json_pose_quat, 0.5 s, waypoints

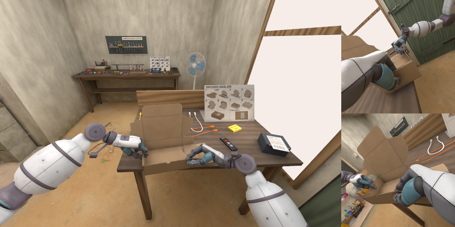R 638 -96 877, -18 91 -37, 98 19 -3, 0, tips 21 45 153, 29 62 153, 6 63 154. L 661 157 878, 6 -31 -95, -18 93 -32, 0, tips 22 -57 150, 23 -81 153, 9 -56 78. Base. Head 0 31. Camera 226 0 1412, 85 0 -52, 0 -100 0
{"right": {"position": [0.638, -0.096, 0.877], "rotation": [0.438, -0.534, -0.634, -0.348], "gripper": 0.000, "thumb": [0.021, 0.045, 0.153], "index": [0.029, 0.062, 0.153], "middle": [0.006, 0.063, 0.154]}, "left": {"position": [0.661, 0.157, 0.878], "rotation": [0.013, -0.092, 0.983, -0.161], "gripper": 0.000, "thumb": [0.022, -0.057, 0.150], "index": [0.023, -0.081, 0.153], "middle": [0.009, -0.056, 0.078]}, "base": [0.000, 0.000, 0.000], "head": [0.000, 0.550]}

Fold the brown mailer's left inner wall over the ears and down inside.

{"right": {"position": [0.638, -0.094, 0.876], "rotation": [0.438, -0.535, -0.634, -0.347], "thumb": [0.023, 0.068, 0.144], "index": [0.029, 0.052, 0.148], "middle": [0.007, 0.051, 0.148]}, "left": {"position": [0.661, 0.153, 0.877], "rotation": [0.010, -0.094, 0.988, -0.119], "thumb": [0.025, -0.072, 0.144], "index": [0.025, -0.065, 0.148], "middle": [0.009, -0.055, 0.078]}}
